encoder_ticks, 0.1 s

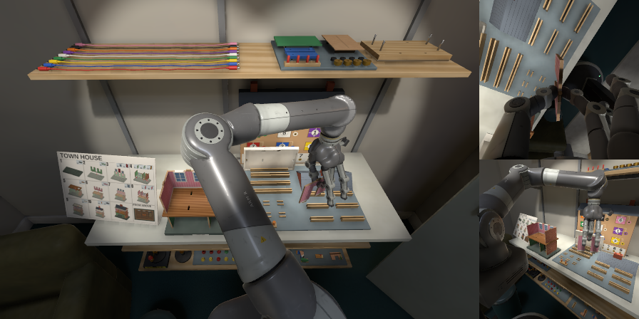R joints -22 63 -90 108 29 99 55, 440 -297 265, -9 0 -100, -98 -18 9, 0, tips 0 -13 175, 30 94 176, 0 10 178, -30 94 177. Torso joints 777. Base. Camera 18 132 890, 68 -21 -70, -30 -96 0
1800,2768,1020,3282,2374,3174,2671,0,0,-13,175,30,94,176,0,10,178,-30,94,177,777,0,0,2048

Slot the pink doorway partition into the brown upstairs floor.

1722,2744,995,3288,2331,3200,2666,0,0,8,164,30,94,176,0,-24,157,-30,94,177,778,0,0,2048
